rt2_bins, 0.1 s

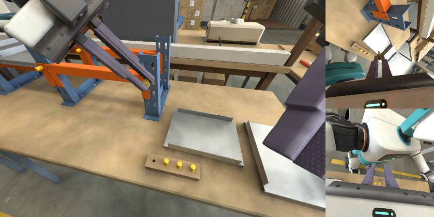R 192 -147 263, -43 56 -71, 36 83 44, 32. L 370 1 246, -5 -66 -75, 59 -63 51, 12. Base. Head -7 43. Camera 152 -10 371, 73 -9 -68, -12 -99 0

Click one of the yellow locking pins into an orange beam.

0 128 128 128 128 128 128 192 148 126 138 125 113 123 255 128 128 128 128 128
